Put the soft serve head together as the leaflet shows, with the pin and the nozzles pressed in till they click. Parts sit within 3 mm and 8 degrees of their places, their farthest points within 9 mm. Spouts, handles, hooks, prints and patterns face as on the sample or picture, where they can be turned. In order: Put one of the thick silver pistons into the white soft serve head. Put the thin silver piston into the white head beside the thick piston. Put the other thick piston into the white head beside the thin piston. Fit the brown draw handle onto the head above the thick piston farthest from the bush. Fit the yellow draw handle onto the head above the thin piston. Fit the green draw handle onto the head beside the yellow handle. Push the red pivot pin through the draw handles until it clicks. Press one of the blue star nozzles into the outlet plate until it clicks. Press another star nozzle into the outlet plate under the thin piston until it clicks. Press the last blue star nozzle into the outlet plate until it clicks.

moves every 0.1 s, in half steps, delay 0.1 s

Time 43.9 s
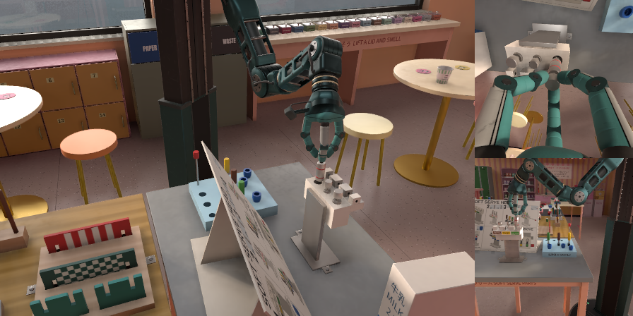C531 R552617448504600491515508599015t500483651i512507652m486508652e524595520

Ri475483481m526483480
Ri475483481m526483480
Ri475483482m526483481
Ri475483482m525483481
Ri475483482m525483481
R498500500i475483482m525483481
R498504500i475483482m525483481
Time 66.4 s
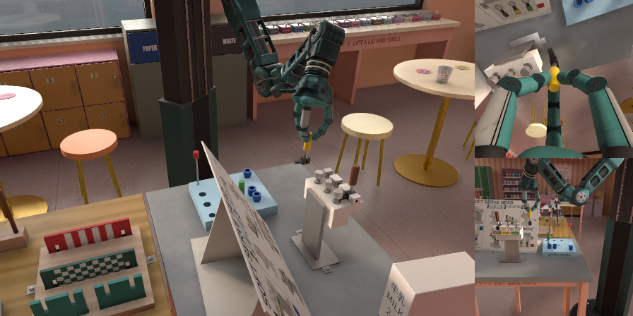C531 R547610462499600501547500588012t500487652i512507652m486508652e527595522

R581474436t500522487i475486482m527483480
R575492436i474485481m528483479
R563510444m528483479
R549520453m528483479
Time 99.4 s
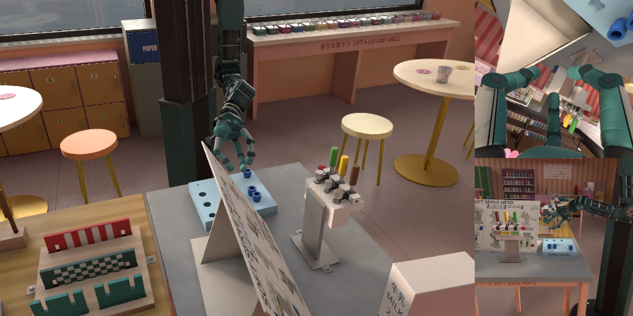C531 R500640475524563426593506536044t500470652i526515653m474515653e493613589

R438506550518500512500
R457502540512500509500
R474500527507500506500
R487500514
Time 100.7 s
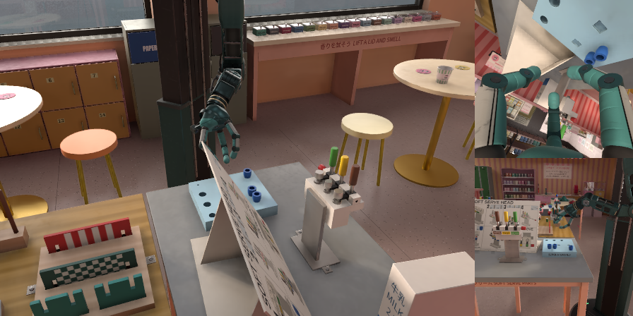C531 R491641487523572435590509542044t500470652i526515653m474515653e497611597

B487499558
B485499565
R500500500 B483499571
B482499577
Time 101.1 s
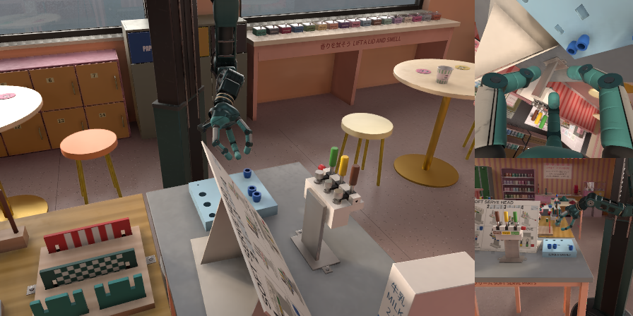C531 R502641493534572440582509557044t500470652i526515653m474515653e490611602

R500500500 B481499582
B481498585
B481498587
B480498587
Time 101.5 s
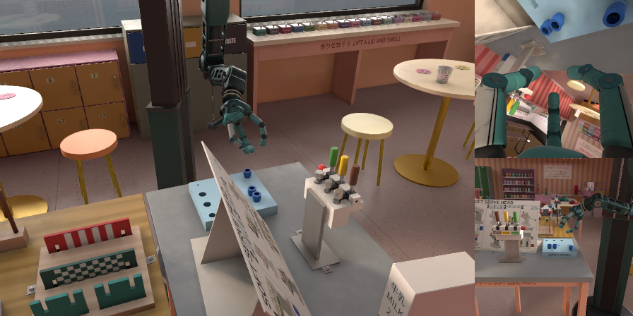C531 R514641504547572449567509574044t500470652i526515653m474515653e477611607

B480498585
B481498584
B482498580
B483498575
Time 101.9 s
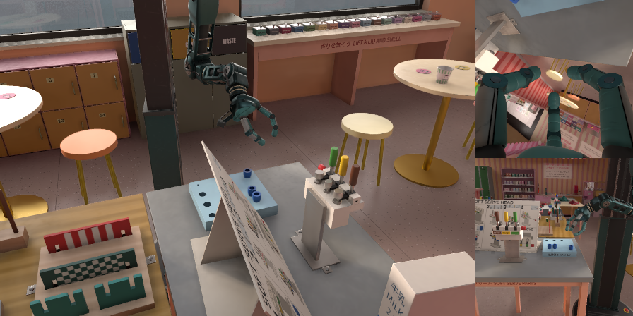C531 R524641518557572462547509588044t500470652i526515653m474515653e463611609

B484499569
B486499562
B487499554
B489499546
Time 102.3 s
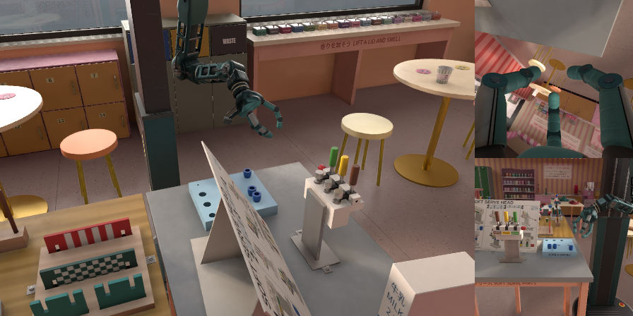C531 R529641530564572473529509595044t500470652i526515653m474515653e452611608

B491499536
B494499526
R502500499 B497499516
R501500497 B500499508
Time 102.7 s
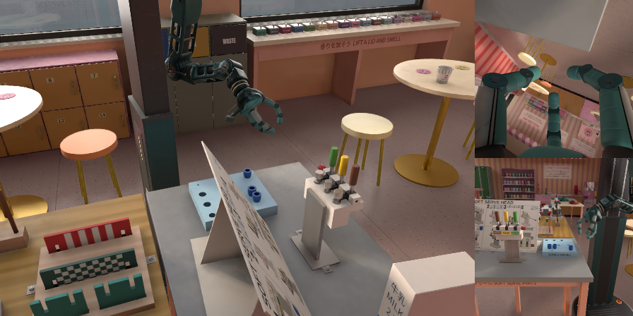C531 R530641537566572480520509598044t500470652i526515653m474515653e445611607

B506499504
B516500507
B528500512
B540500519
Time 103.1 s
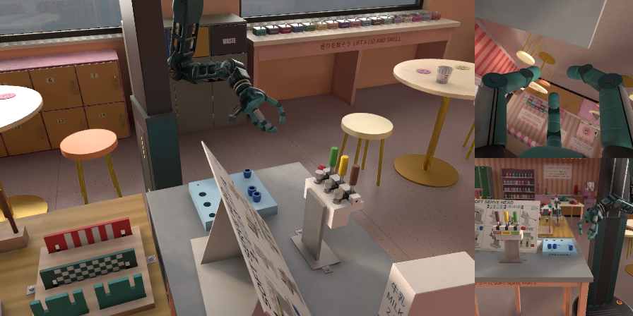C531 R534641539567572481518509598044t500470652i526515653m474515653e447611608

B549501523
B557501528
B563502529
R501500502 B568502530
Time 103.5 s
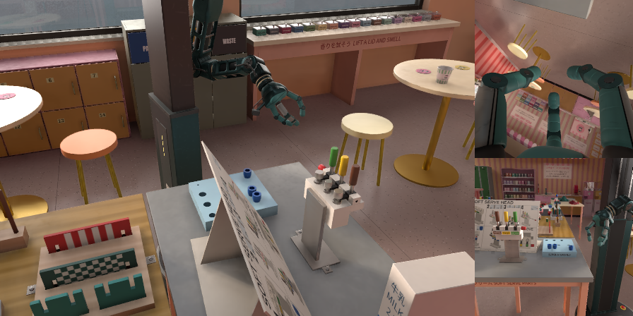C531 R555641553567572485513509599044t500470652i526515653m474515653e463611616

B571502531
B572502530
B570502531
B567502529
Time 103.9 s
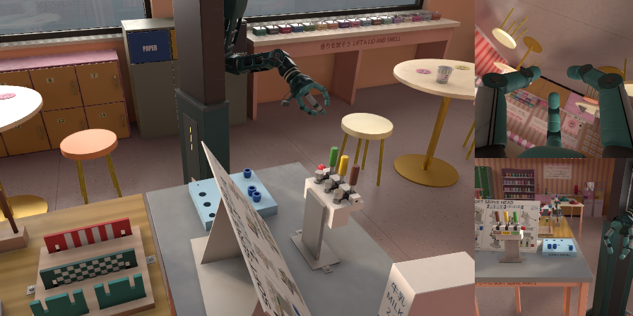C531 R583641576568572490504509599044t500470652i526515653m474515653e485611630

R498500500 B562502526
R496498499500500500500 B555502523
B547502520
B536501514
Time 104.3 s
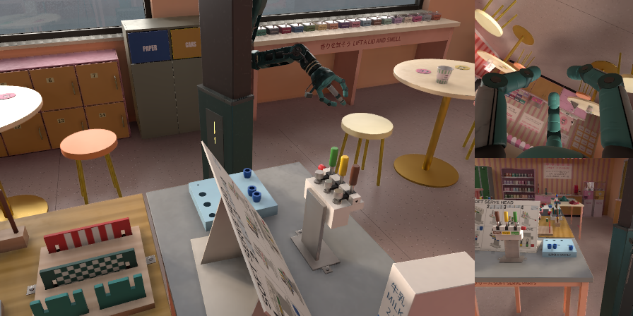C531 R605642598569573495497510599044t500470652i526515653m474515653e504611645

R496500497 B526501508
B514501504
B505501500
B501501495
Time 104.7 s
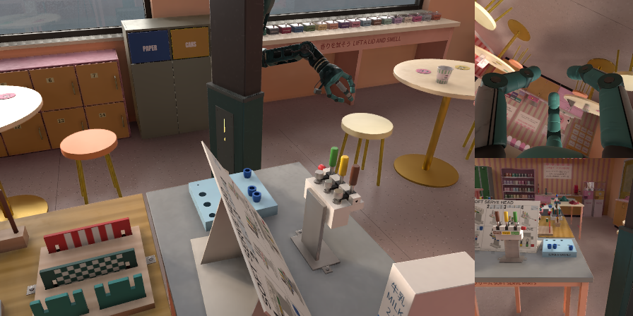C531 R613642606569573497494510599044t500470652i526515653m474515653e512611652

B503501491
B507501486
B509501481
B511500476
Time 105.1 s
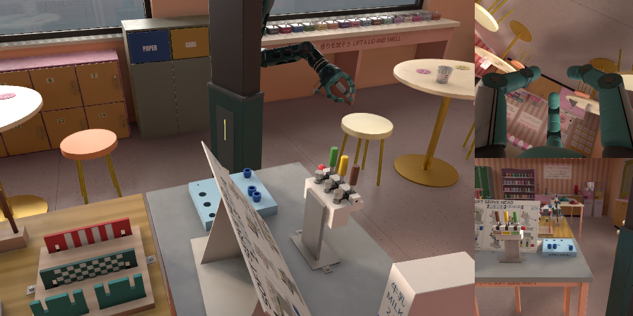C531 R612641604569572495497509600044t500470652i526515653m474515653e513611653

B514500471
B516500467
B518500463
B520500459
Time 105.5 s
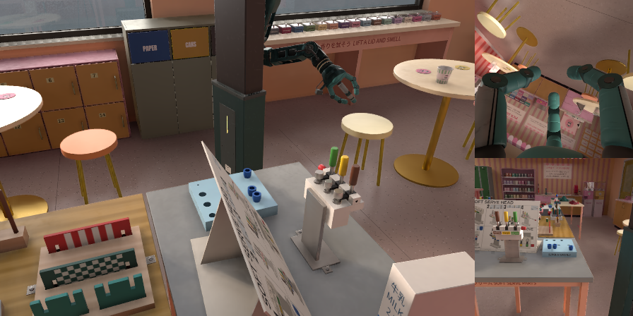C531 R615641600568572490505509599044t500470652i526515653m474515653e520611657

R502500500 B522500454
B524499449
B526499444
B528499441
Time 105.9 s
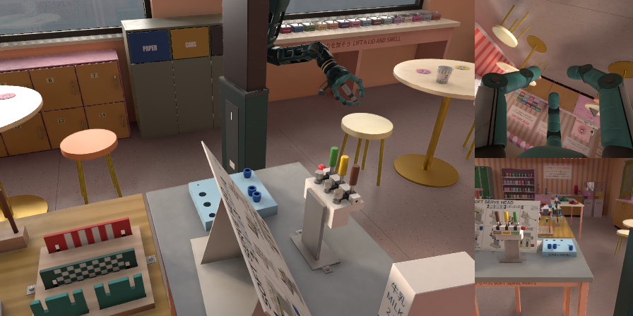C531 R618641594566572481517510598044t500470652i526515653m474515653e530611662

B529499437
B531498432
B533498428
B535498426
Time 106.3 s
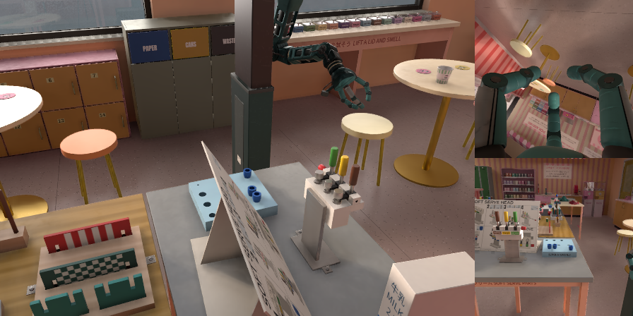C531 R621641585562572470534510594044t500470652i526515653m474515653e545611667

B537497423
R501500497 B538497420
R500500497500502500500 B539497419
B540497418
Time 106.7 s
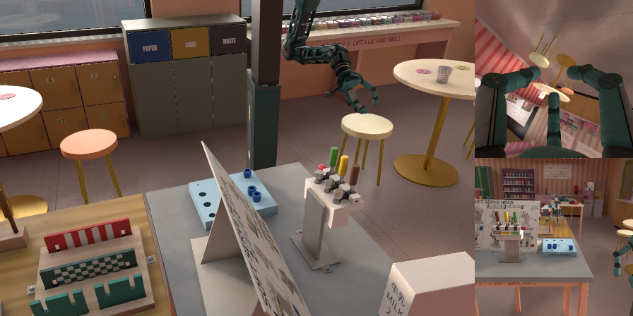C531 R622641574554572458553510584044t500470652i526515653m474515653e565611669

B541496414
B542496411
B543496411
B544496412
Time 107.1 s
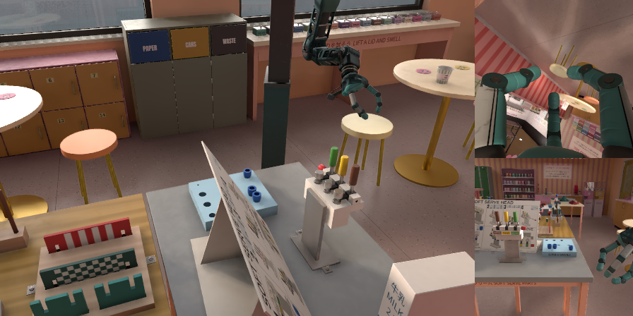C531 R620641560542572445572510569044t500470652i526515653m474515653e587611667

B545495410
B546495409
B545495410
B546495411
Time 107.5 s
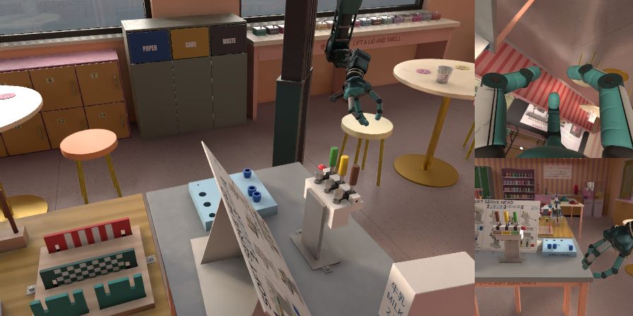C531 R615641547527572436587510548044t500470652i526515653m474515653e611611659

R498500499 B546495409
B546495410
B546495409
B546495409
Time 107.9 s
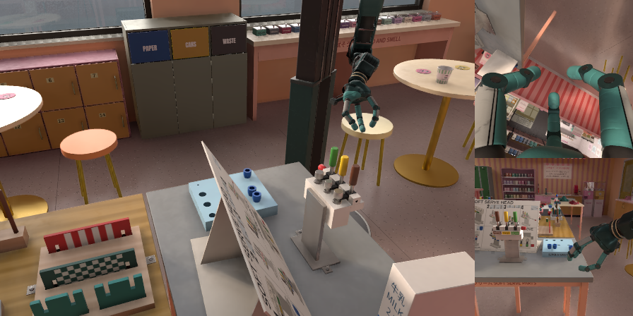C531 R606641536509572432597510523044t500470652i526515653m474515653e631611644

B545495411
B545495412
B545495412
B544495413
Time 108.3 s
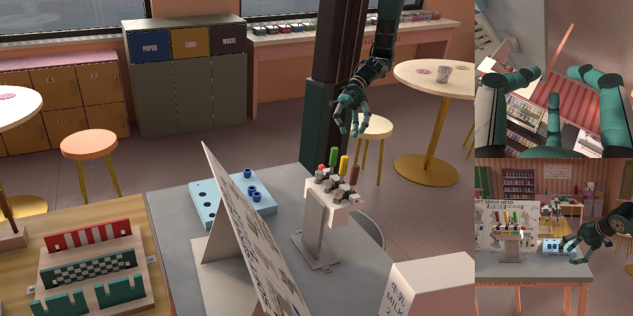C531 R595641526491572432599510497044t500470652i526515653m474515653e648611625

B543495415
B542496418
B541496421
B540496423
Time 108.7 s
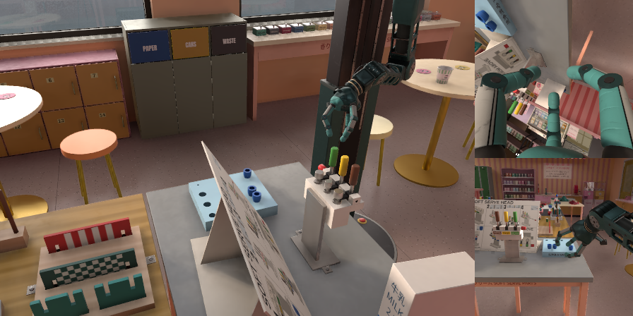C531 R582641521474572436596510472044t500470652i526515653m474515653e658611603

B539496425
B538497429
B536497432
R500500500 B535497434
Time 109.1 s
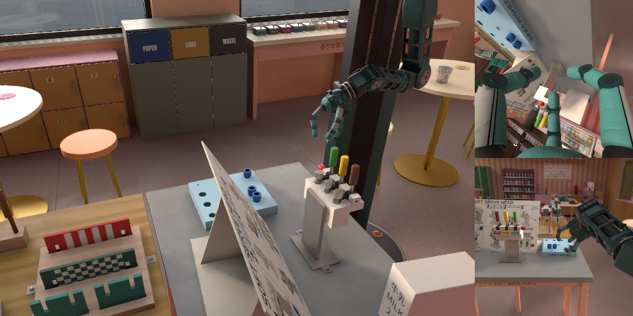C531 R570641519460572444587510451044t500470652i526515653m474515653e663611581

B533497437
B532497441
B530498445
B528498449
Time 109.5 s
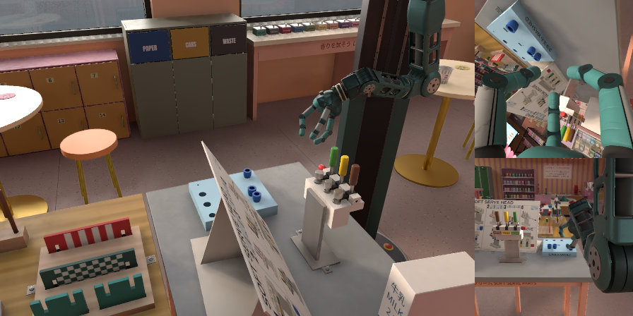C531 R559641520450572453575510435044t500470652i526515653m474515653e662611562

B527498453
B525498455
B523499460
R500500500 B521499464
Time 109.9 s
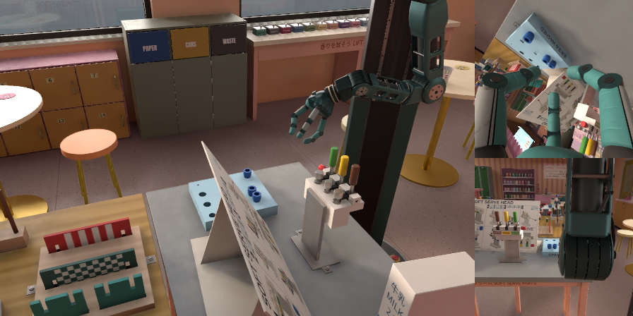C531 R551641521443572461564510424044t500470652i526515653m474515653e659611547

B519499467
B517499470
B514499473
R500500500 B512499477
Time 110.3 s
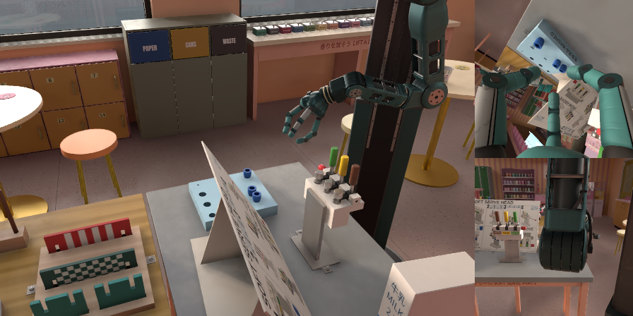C531 R545641523439572467556510418044t500470652i526515653m474515653e655611536

R500500500500498500500 B510499480
B508499484
B506500489
B504500492
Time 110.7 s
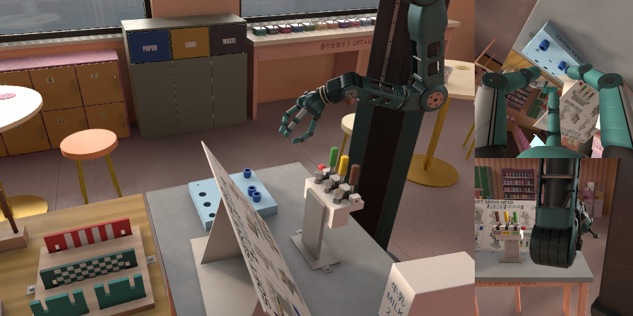C531 R542642523438572470553510415044t500470652i526515653m474515653e653611531

hold
hold
hold
R500504500 B500500500
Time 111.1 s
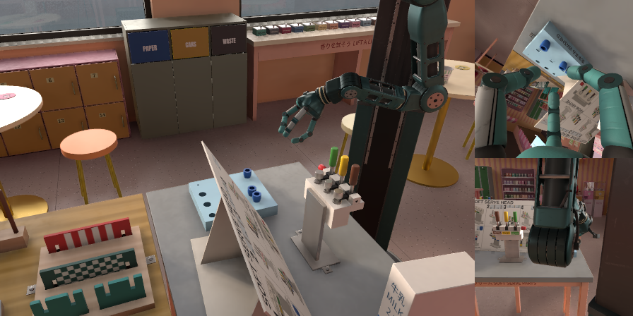C531 R542641523438572470552510415044t500470652i526515653m474515653e652611530

R500518500e500518500
R500536500e500536500
R500546500e500546500
R500542500e500544500
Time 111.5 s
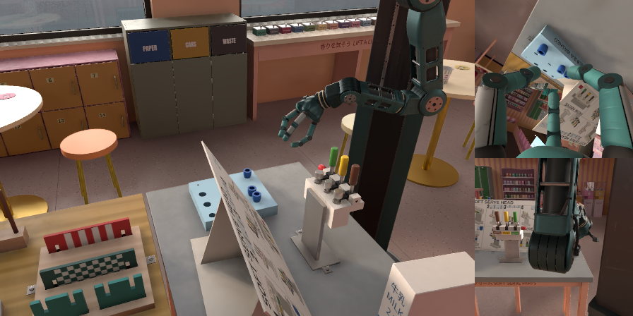C531 R542647523438573470552510415044t500470652i526515653m474515653e652615530

R500530500e500536500
R500514500
hold
hold
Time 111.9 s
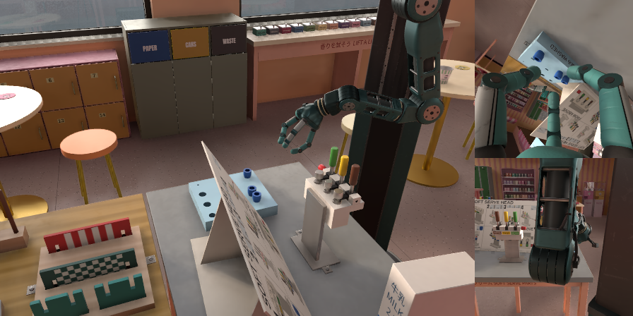C531 R542652523438572470552510415044t500470652i526515653m474515653e652622530

hold
hold
R492504499501500496500
R481508499503498493500
R465512497506498485500
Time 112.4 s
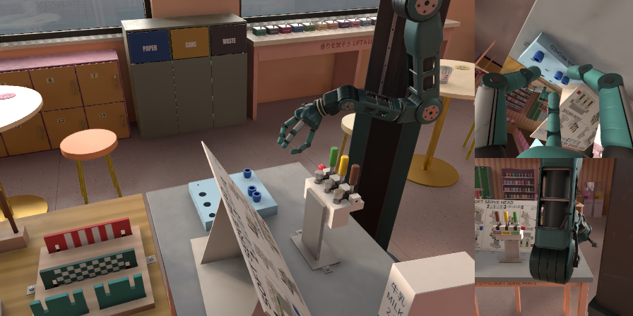C531 R541652523439574471552509415044t500470652i526515653m474515653e651622530

R453518494509498478500
R440520489511496472500
R432520488512494466500
R429518489512492464500
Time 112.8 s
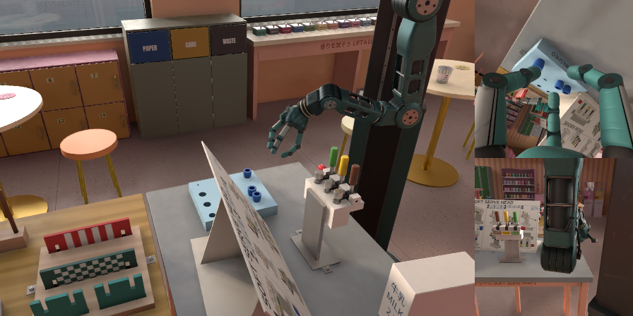C531 R531656522452584474555506417044t500470652i526515653m474515653e635625529

R427516488512492464500
R427514488512492464500
R427512488512494464500
R434510488512494464500
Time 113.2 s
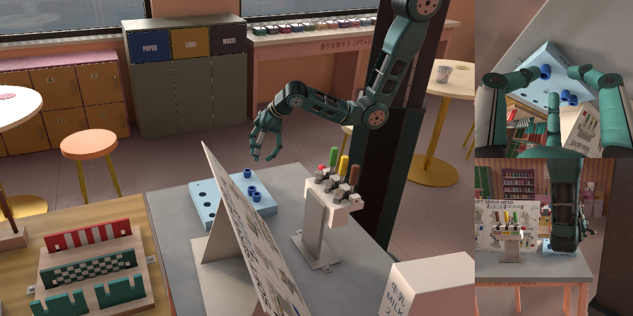C531 R517660520477595480560498420044t500470652i526515653m474515653e607624526

R442508490512494466500
R455504493510494470500
R472502495509496473500
R486502497506496481500
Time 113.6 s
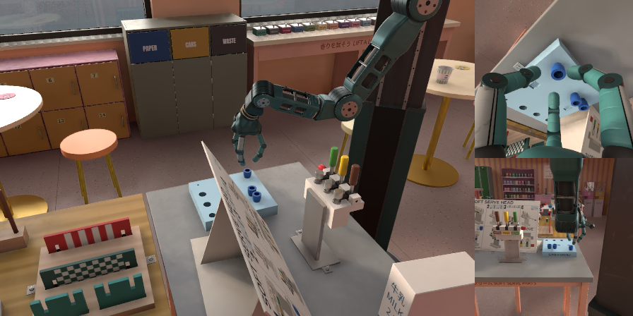C531 R507661518501599487562489422044t500470652i526515653m474515653e584615522

R494502498503498488500
hold
R500500500501500498500
hold
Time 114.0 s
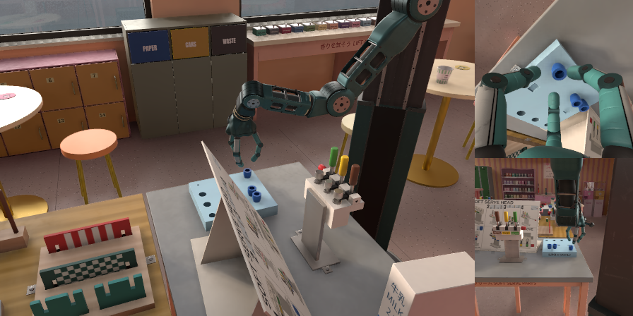C531 R506662518509599489562486423044t500470652i526515653m474515653e576610520

hold
R503510499
R503522497
R504536495
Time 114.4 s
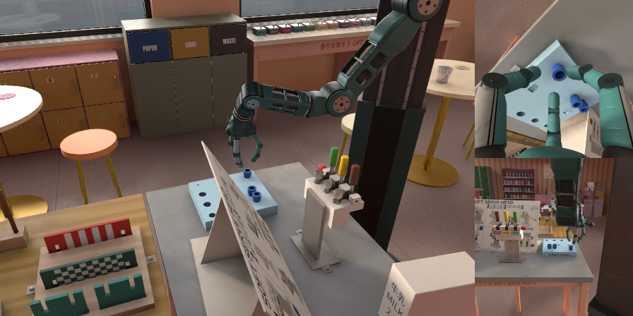C531 R506663518509599489562486423044t500470652i526515653m474515653e576610520

R504542495t500503500i497498500m503498500
R504540495t500505500i495497500m505497500
R504530495501500503500t500505500
Rt500505500i495497500m505497500
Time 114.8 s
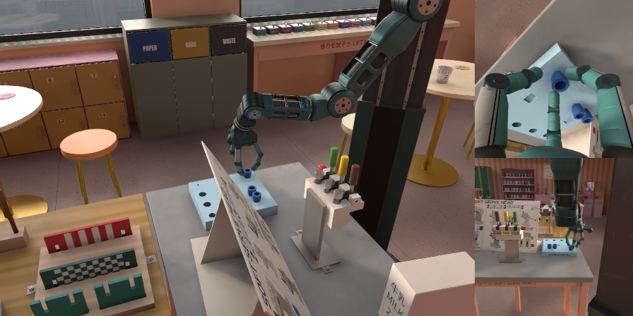C531 R507671517509599489562486423036t500474652i523513653m477513653e577611520

R500504500t500501499i498499499m502499499
Rt500504499i494496498m506496498
R500500500t500507498i490494496m510494496
Rt500508497i489494495m511494495
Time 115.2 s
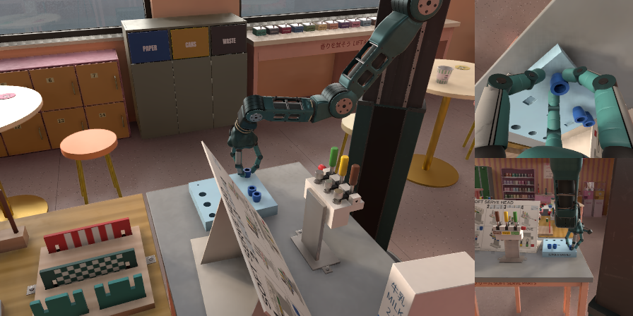C531 R507672516508599490562487423028t500478652i519511652m481511652e578611520

hold
hold
R503498499505500504500
R503496497513500510500
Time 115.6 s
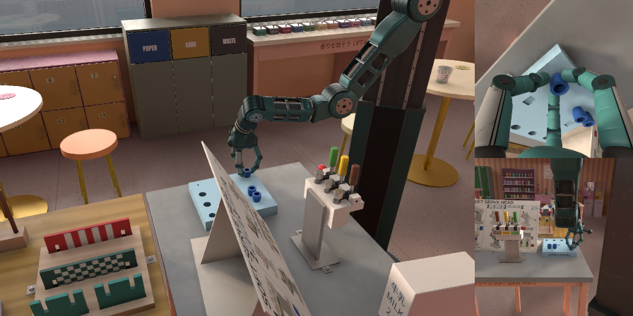C531 R507672516508599490562487423022t500485649i518511652m481511652e578611520

R507494492523500518500
R509492488528500522500
R509492488531500525500
R509494488531500525500
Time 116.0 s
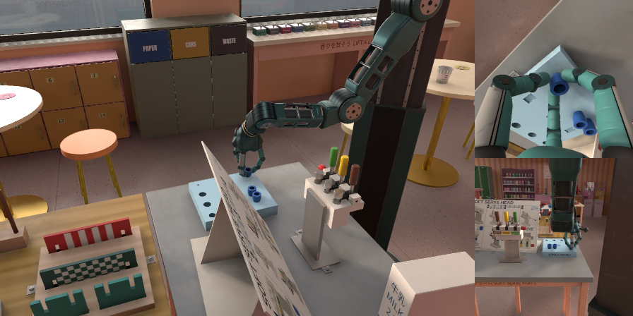C531 R508671515495600506563507422022t500485649i518511652m481511652e584615517

R509498488533500526500
R508498490533500526500
R509500488531500525500
R509502488531500525500
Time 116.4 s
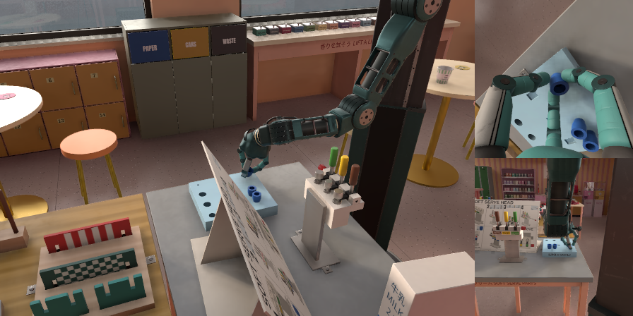C531 R509670514477593528558536427022t500485649i518511652m481511652e591617513

R509502488531500525500
R508502490530500523500
R507504492519500516500t500498501i493496497m507496497
R505504493t500495502i497499499m503498499
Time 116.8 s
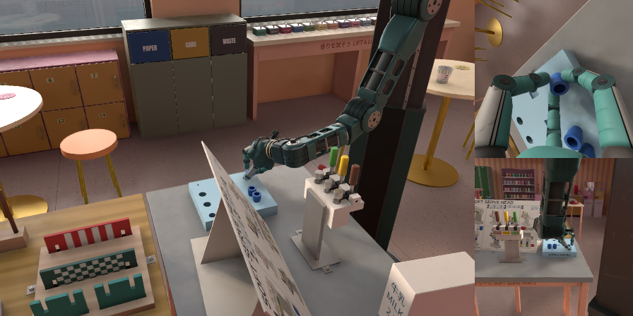C531 R510670512462580546550560438022t500485649i518511652m481511652e595618509

R503504497495500496500t500493503i501500500m500500501
R500504500484500487500i501500501m499500501
R499504504476500480500
R498504506471500475500t500499501
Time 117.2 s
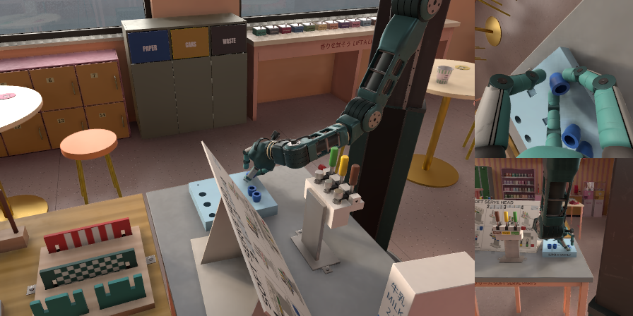C531 R511671511465584542553554434029t500478652i520512653m480511653e595618509

R496504505467500474500
R497504503467500474500
R497504503469500475500i499499499
R497504503469500475500m501499499
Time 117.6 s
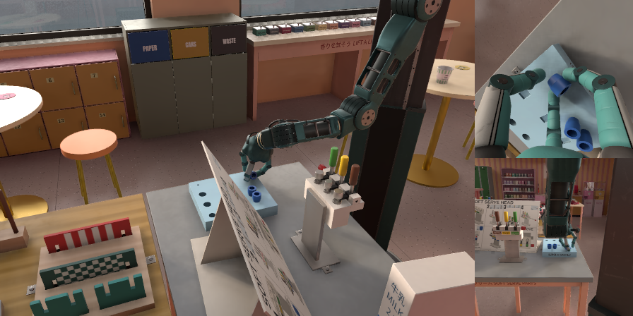C531 R511672512482596522560528425030t500477653i520512653m480512653e593618513

R496504505471500475500
R495502507472500478500t500497500i501501499m499501499
R495502507477500482500t500495500i504502500m496503500
R495502507484500487500i504502500m495503500
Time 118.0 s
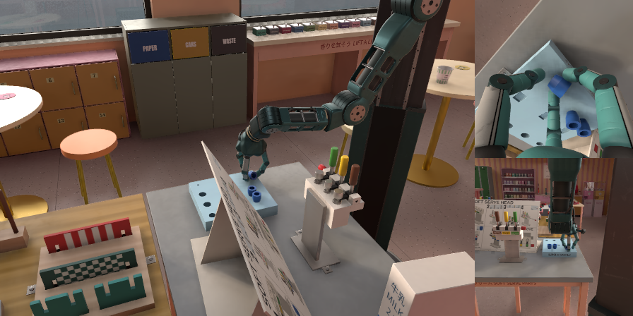C531 R510673512498600502563502422031t500476653i521512652m479512652e586616516

R497500503492500493500m497502500
hold
hold
hold
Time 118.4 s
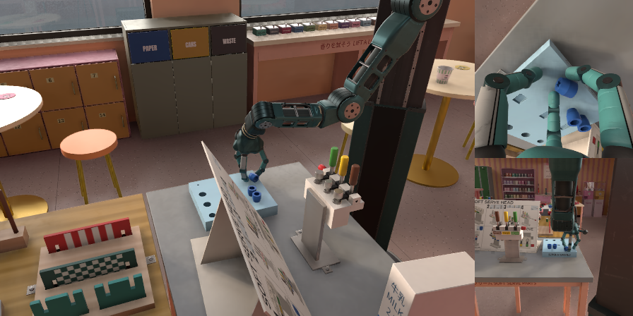C531 R510673512503600496563495422039t500473653i524514652m476514652e583614517

R503500499
R505500498t500503500i498499500m502499500
R509500495t500509500i493496500m507496500
R507500494t500511500i490494500m510494500
